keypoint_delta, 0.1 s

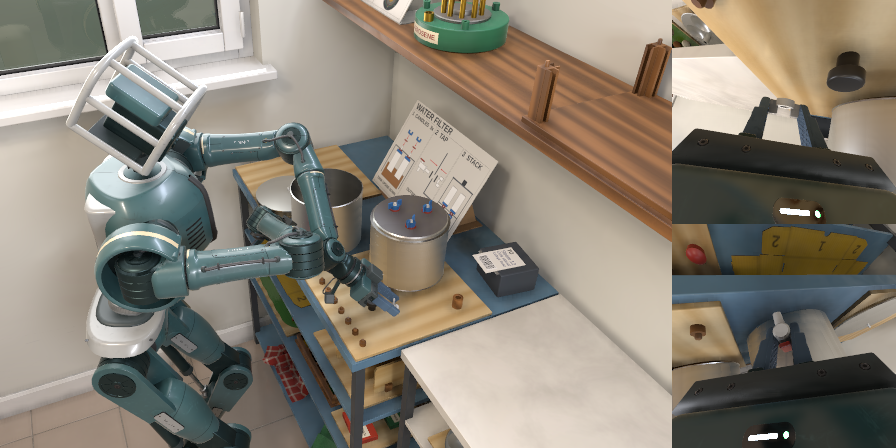R -110 1057 1362, 34 76 56, -74 -15 65, 19. L 140 1041 1101, 74 66 -9, 6 7 100, 39. Base. Camera 1108, 0 59 81, 100 0 0

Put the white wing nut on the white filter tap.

R500500500486497513514503488 L493448544469530473477518499 B500500500
